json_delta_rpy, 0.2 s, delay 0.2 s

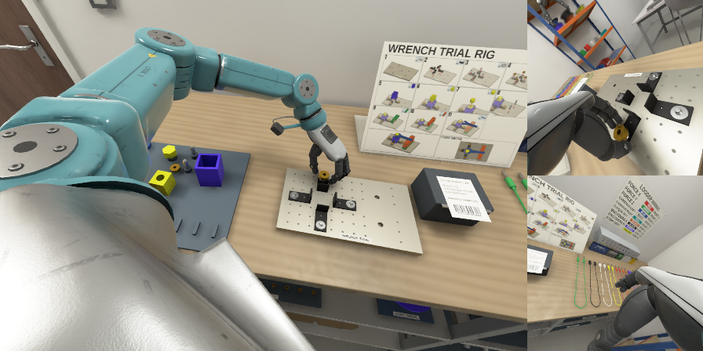R 537 -279 344, 1 1 -100, 100 0 1, 96, tips 15 -12 123, 21 106 124, 4 106 125. L 494 270 39, 1 -5 -100, -22 98 -5, 35, tips 16 -21 124, 24 -71 126, 6 -71 125. Base. Head 50 50. Camera 105 59 518, 42 49 -76, 76 -65 0

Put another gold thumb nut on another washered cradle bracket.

{"left": {"position": {"x": -1.9, "y": 5.4, "z": 28.2}, "rotation": {"roll": 0.0, "pitch": 0.0, "yaw": 0.5}, "grip": 0.38}}
